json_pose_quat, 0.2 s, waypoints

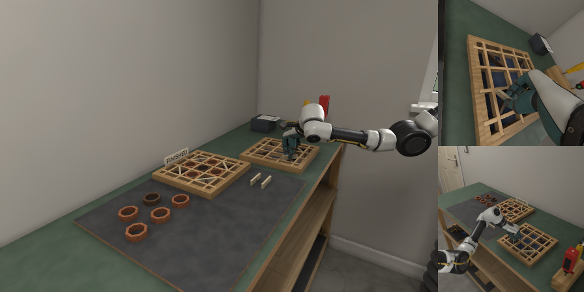R 545 -438 39, -1 -4 -100, 27 -96 4, 2, tips 15 40 125, 21 58 124, 4 57 126, -10 40 66, -21 39 59. Base. Camera 830 540 469, 0 -93 -36, -100 1 -2
{"arm": {"position": [0.545, -0.438, 0.039], "rotation": [0.019, 0.991, 0.136, -0.010], "gripper": 0.002, "thumb": [0.015, 0.040, 0.125], "index": [0.021, 0.058, 0.124], "middle": [0.004, 0.057, 0.126], "ring": [-0.010, 0.040, 0.066], "little": [-0.021, 0.039, 0.059]}, "base": [0.000, 0.000, 0.000]}

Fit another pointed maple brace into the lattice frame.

{"arm": {"position": [0.545, -0.439, 0.037], "rotation": [0.019, 0.990, 0.136, -0.010], "gripper": 0.000, "thumb": [0.015, 0.043, 0.124], "index": [0.021, 0.055, 0.124], "middle": [0.004, 0.055, 0.126], "little": [-0.021, 0.040, 0.059]}}
